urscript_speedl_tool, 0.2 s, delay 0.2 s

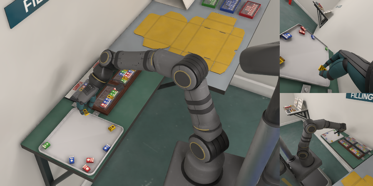R -190 974 845, -12 99 -2, -77 -11 -63, 4, tips 13 27 105, 13 51 106, 6 36 56. Base. Camera 1829, 1 72 69, 100 -1 0

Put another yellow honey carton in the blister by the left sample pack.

speedl(in_tool([-0.022, -0.166, -0.002, -0.25, -0.01, -0.57]), a=5)
rq_move(255)
set_thumb([0.000, 0.000, 0.000])
set_index([0.000, 0.000, 0.000])
set_middle([0.000, 0.000, 0.000])
set_base([0.000, 0.000, 0.00])
